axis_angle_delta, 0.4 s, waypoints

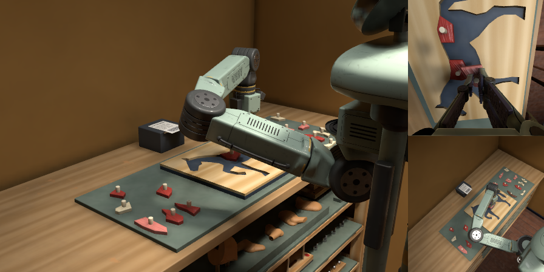R 642 -165 96, -1 1 -100, -99 12 1, 9. Base. Camera -169 979 617, 61 -72 -34, -76 -65 0

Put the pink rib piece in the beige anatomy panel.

position: 0.3 -1.0 -0.7; rotation: -0.27 -0.06 -0.96 2.6; gripper: 0.0
base: 0.0 0.0 0.0
